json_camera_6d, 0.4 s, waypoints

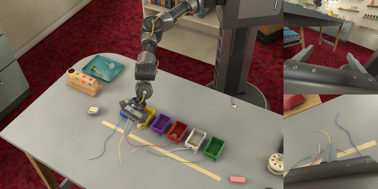R -64 164 1421, -35 90 27, -75 -44 49, 0. L 783 50 1661, -98 9 20, 8 -72 69, 110. Camera 2062, -8 -67 -73
{"right": {"position": [-0.064, 0.164, 1.421], "rotation": [-0.563, 0.026, -0.826, -0.747, -0.444, 0.495], "gripper": 0.000}, "left": {"position": [0.783, 0.050, 1.661], "rotation": [-0.205, -0.690, -0.694, 0.075, -0.718, 0.692], "gripper": 0.110}}

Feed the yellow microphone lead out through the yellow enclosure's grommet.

{"right": {"position": [-0.067, 0.165, 1.422], "rotation": [-0.565, 0.016, -0.825, -0.742, -0.447, 0.500], "gripper": 0.000}, "left": {"position": [0.782, 0.050, 1.661], "rotation": [-0.206, -0.690, -0.694, 0.076, -0.718, 0.692], "gripper": 0.110}}
